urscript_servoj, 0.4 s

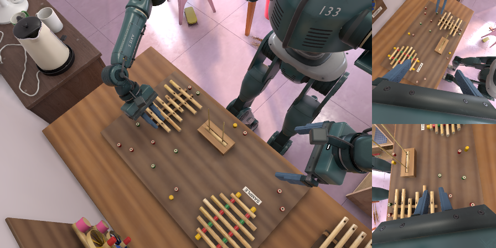R joints 92 36 -107 65 -47 69 -81, 561 -163 962, -9 55 -83, 99 16 0, 25. L joints 89 67 -63 110 -66 83 -25, 429 215 1156, 16 -54 -83, -96 -29 1, 110. Torso joints 421. Base. Camera 679 217 1721, -21 -36 -91, -72 68 -10
servoj([1.6083, 0.6316, -1.8614, 1.1395, -0.8284, 1.2010, -1.4219]) # right
rq_move(198) # right
servoj([1.5465, 1.1637, -1.0992, 1.9223, -1.1454, 1.4573, -0.4374]) # left
rq_move(0) # left
set_torso([0.421])
set_base([0.000, 0.000, 0.0000])

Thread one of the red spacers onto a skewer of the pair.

servoj([1.4745, 0.6723, -1.8179, 1.0824, -0.7709, 1.0037, -1.3662]) # right
set_base([0.000, 0.000, -0.0001])
